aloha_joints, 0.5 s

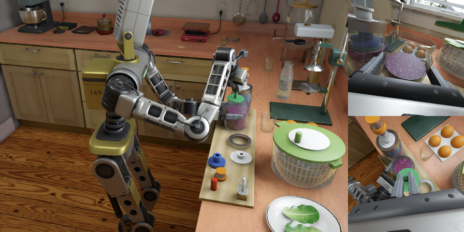R joints 71 14 -43 99 -115 98 10, 485 17 1142, 31 49 -81, 84 -54 0, 12. L joints 22 16 -56 114 -49 -75 -114, 504 76 1008, 99 14 -9, 14 -99 0, 100. Torso joints 448. Base. Camera 334 -1221 1703, -7 87 -49, 100 9 0
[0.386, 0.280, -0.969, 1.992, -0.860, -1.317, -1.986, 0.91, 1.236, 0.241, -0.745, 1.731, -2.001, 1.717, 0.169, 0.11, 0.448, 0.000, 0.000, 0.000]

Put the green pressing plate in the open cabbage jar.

[0.386, 0.280, -0.969, 1.992, -0.859, -1.316, -1.986, 0.81, 1.281, 0.126, -0.813, 1.590, -2.058, 1.655, 0.168, 0.00, 0.448, 0.000, 0.000, 0.000]
